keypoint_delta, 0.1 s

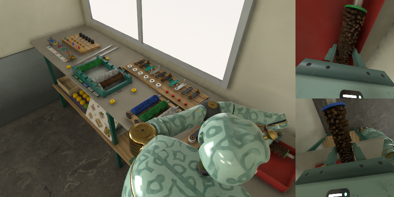R 650 754 248, -1 100 -1, -72 -1 -69, 47. L 577 845 628, 22 95 21, 68 -30 67, 47. Base. Camera 888, -1 66 75, 100 2 0

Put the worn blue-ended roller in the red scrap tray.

R499499500488499487514500512 L499506500489504488512494511 B500500500
